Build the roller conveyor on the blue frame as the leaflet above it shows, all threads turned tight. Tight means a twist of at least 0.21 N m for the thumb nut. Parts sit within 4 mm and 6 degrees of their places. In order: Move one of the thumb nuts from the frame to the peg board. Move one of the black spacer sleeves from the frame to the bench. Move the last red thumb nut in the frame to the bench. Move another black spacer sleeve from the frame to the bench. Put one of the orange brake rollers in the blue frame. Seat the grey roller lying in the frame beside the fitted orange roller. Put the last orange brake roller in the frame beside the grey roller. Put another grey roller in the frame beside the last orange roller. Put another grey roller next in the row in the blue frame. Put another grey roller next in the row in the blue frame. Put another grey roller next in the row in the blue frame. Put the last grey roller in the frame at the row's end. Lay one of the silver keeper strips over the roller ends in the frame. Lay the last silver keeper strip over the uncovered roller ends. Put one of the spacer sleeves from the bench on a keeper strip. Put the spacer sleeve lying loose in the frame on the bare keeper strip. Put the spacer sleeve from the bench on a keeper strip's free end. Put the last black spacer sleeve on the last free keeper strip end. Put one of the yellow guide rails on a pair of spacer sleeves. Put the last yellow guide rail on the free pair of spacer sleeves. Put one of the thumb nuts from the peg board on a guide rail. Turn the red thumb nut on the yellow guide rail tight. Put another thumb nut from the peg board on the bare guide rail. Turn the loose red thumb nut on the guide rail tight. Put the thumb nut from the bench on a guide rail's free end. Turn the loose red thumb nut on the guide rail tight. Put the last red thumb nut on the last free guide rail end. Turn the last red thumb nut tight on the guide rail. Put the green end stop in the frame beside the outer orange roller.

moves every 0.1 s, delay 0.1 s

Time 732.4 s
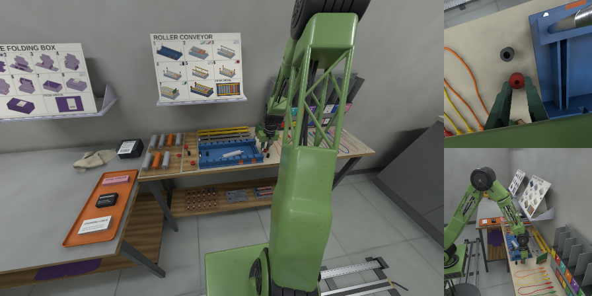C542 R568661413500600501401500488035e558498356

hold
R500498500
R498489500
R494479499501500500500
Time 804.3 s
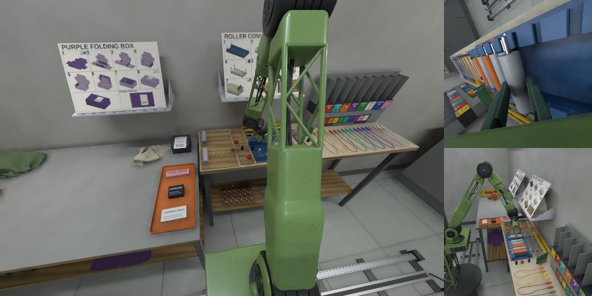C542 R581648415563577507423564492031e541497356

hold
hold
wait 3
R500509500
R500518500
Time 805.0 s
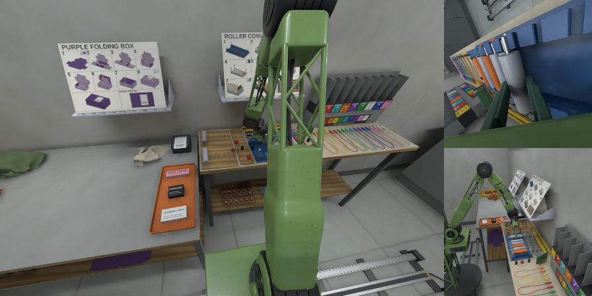C542 R581649415563577507423564492031e541498357

R500519500
R500512499
R500506500
R500502500
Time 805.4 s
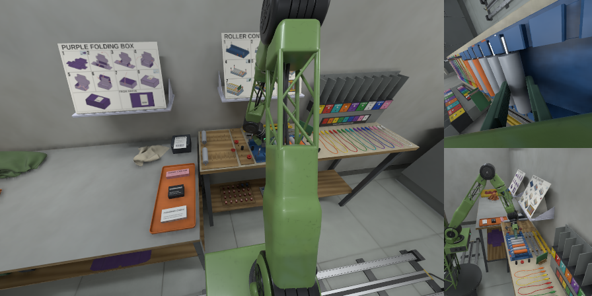C542 R581655415563577507423564492031e541501362

hold
hold
R500500500500500500511
hold
hold
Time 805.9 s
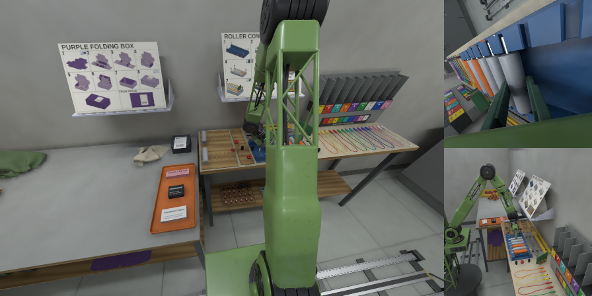C542 R581655415563577507423564492039e541501362

hold
R497496499
R492488498
R482480497500500502500
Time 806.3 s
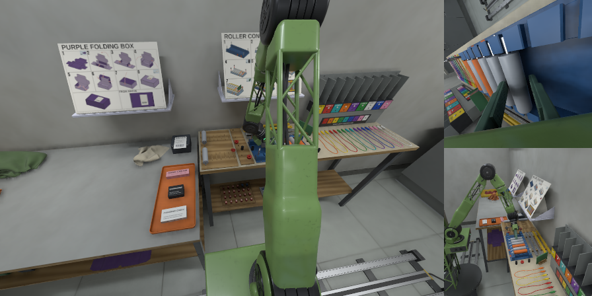C542 R580654415563577507423564492042e539500360

R470476495500500505500
R459481493499500507500
R451489491498500510500
R446497491498500511500
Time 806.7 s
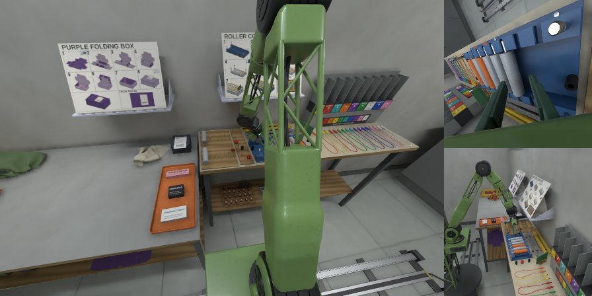C542 R566645413557582507419557491042e533493349

R444500490498500511500
R443503490498500511500
R444504490498500512500
R444503489499500512500
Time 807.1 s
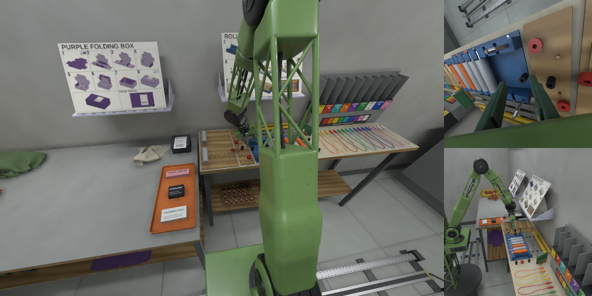C542 R541645409543590505410543490042e524490344

R444503490498501512500
R443502489498501512500
R443503490498500512500
R443503490498500512500
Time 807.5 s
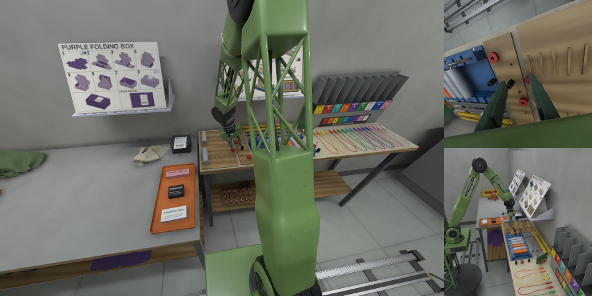C542 R517646405527596503404528490042e516489340

R444503490498500512500
R446502490499500511500
R449502491499500510500
R455502492498500509500
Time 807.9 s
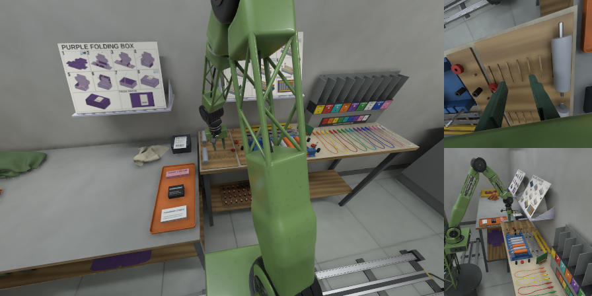C542 R491647401510599502401510490042e509489338

R463502494498500508500
R473501495499500507500
R483501497
R491500498500500502500
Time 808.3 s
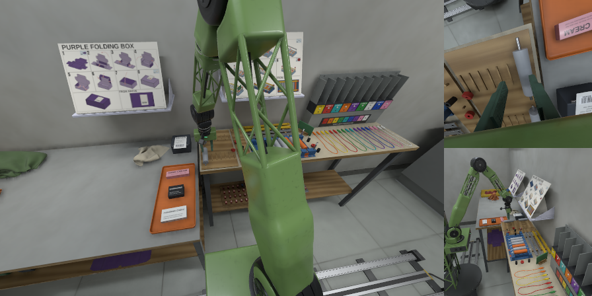C542 R479647399502600500401502490042e505490337

hold
R499500500
hold
hold
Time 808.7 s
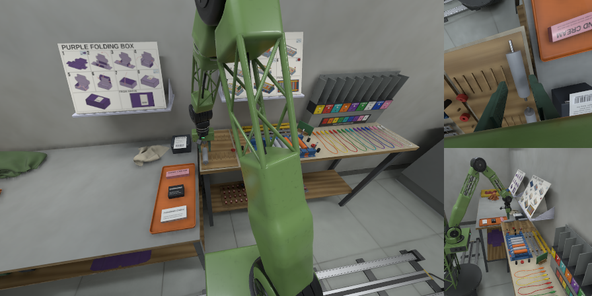C542 R477647399501600501401501490042e505490337

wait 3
R499511501499500501500
R498521503
R498525503
R499520500500501500500
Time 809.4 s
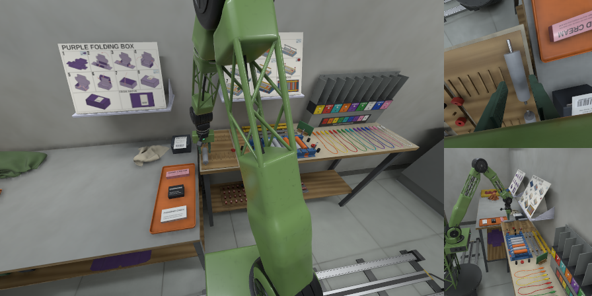C542 R477653400500600500401500490042e502494343

R500516500
R500511500
R500505500
hold
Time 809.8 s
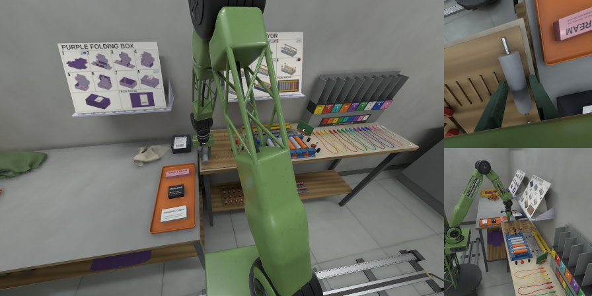C542 R476659400500600500400500491042e501496347

hold
hold
hold
R500500500500500500480
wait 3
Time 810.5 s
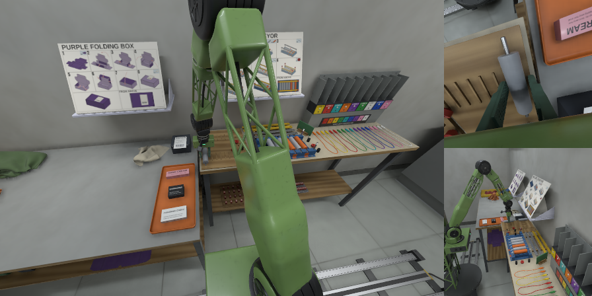C542 R476659400500600500400500491031e501496347

hold
hold
R501493500
R503482500
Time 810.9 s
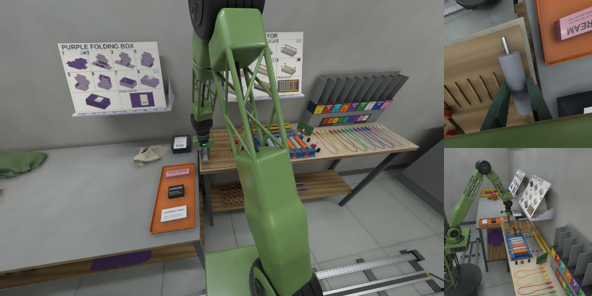C542 R477659400500600500400500491031e501496346

R512472502501500497500
R526466505501500493500
R540468507501500490500
R550477509501500489500
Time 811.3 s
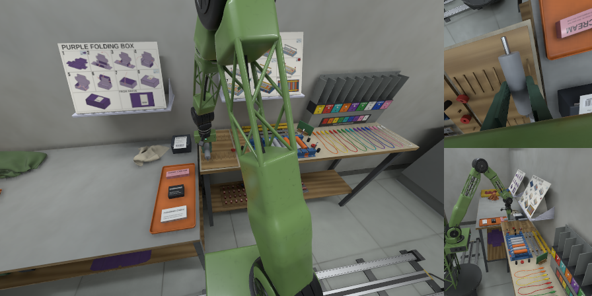C542 R484647401506600500401506490031e508489337

R554487510501500489500
R556491510502500489500
R556492510502500489500
R556492510501500489500
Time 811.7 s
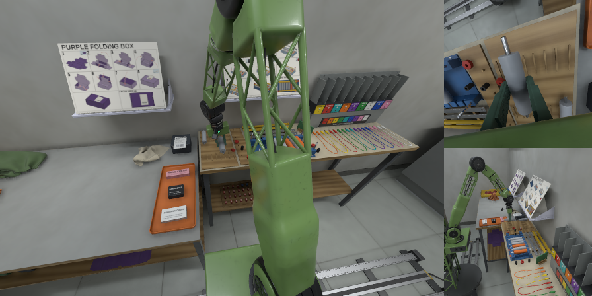C542 R511640405523597502403523491031e517487336

R557493510501500489500
R557493509502500489500
R556493510502499489500
R556492510501499489500
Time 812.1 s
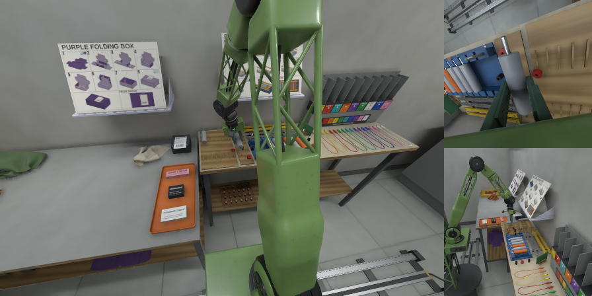C542 R532637408536593504407536491031e525486337

R557494510501500489500
R557498510502500488500
R552506509502500488500
R544517508502500488500
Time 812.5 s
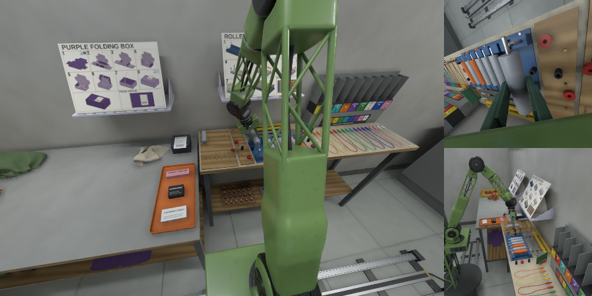C542 R557636411551586505414551491031e532488342

R534524506501500490500
R523525504501500492500
R515521502501500494500
R508516501
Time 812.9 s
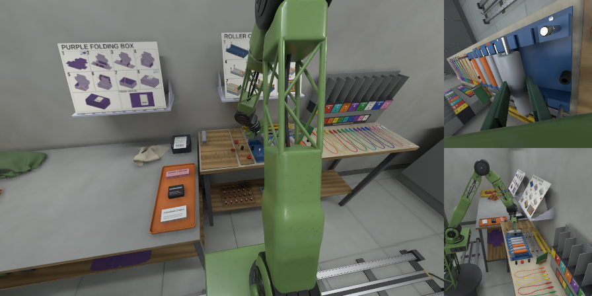C542 R570645413562578506422562492031e534495353

R504509500500500498500
hold
hold
hold
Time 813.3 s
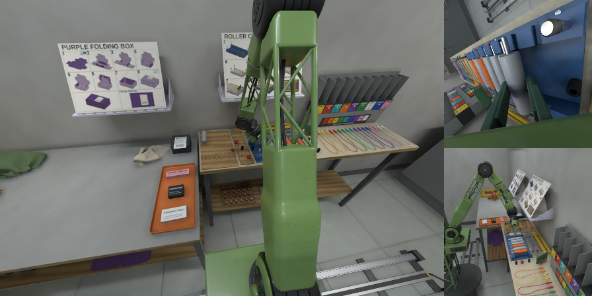C542 R572648413564577506424564492031e534497356

hold
hold
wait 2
R501509501500499500500
R502517501
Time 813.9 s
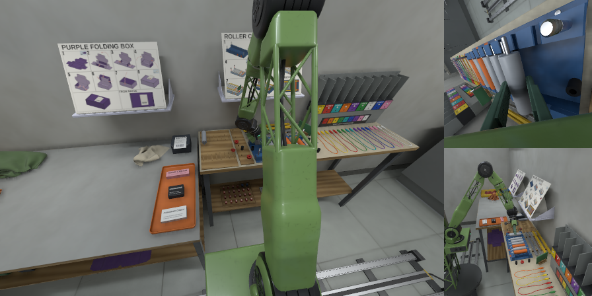C542 R572649414564577507424564492031e534498357

R501518501
R500512500
hold
hold
